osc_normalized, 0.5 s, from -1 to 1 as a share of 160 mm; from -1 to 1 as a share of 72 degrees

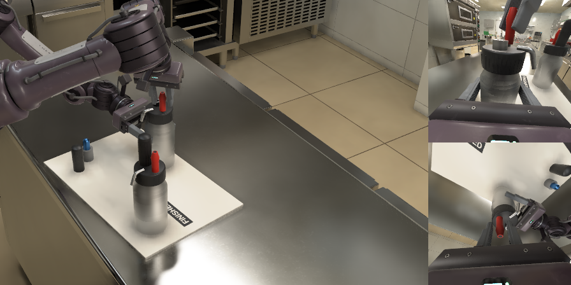R 566 -107 1088, 26 20 -94, -61 79 0, 29. L 573 -84 977, 17 -97 -14, -98 -17 0, 77. Base. Camera -250 -1201 1890, 56 61 -56, 76 -65 4

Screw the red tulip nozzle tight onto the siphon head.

[0.010, 0.015, 0.015, -0.165, 0.179, 0.154, 0.46, 0.001, 0.007, 0.000, 0.000, 0.000, 0.000, -0.22, 0.000, 0.000, 0.000]
